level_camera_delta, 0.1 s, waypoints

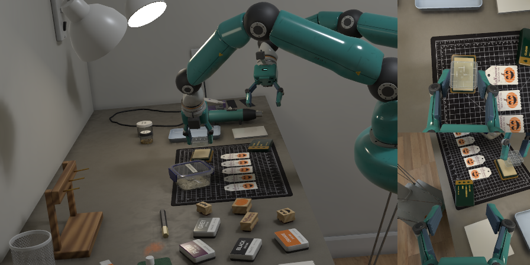R 157 515 2013, -18 70 -69, -97 0 25, 81. L -48 568 1873, 5 86 51, 99 1 -11, 49. Camera 1383, -3 28 96, 100 9 0

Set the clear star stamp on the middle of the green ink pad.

R500500499500501500500 L502504502500500500495
